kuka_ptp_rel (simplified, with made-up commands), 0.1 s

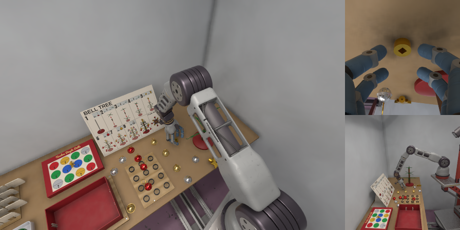R joints 17 62 90 -13 48 73, 705 -195 35, -36 -7 -93, 18 -98 0, 41, tips 18 -28 147, 18 29 147, -18 29 147, -18 -29 146. Torso joints 521. Base. Camera 360 223 939, 43 -46 -78, -73 -68 0

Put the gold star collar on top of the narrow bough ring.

PTP_REL {A1 0.14, A2 0.20, A3 0.14, A4 -0.13, A5 -0.35, A6 0.02}
GRIP(21.7)
SET_thumb({thumb_x 0.0, thumb_y 4.0, thumb_z 0.0})
SET_index({index_x 0.0, index_y -3.7, index_z 0.0})
SET_middle({middle_x 0.0, middle_y -3.6, middle_z 0.0})
SET_ring({ring_x 0.0, ring_y 3.4, ring_z 0.0})
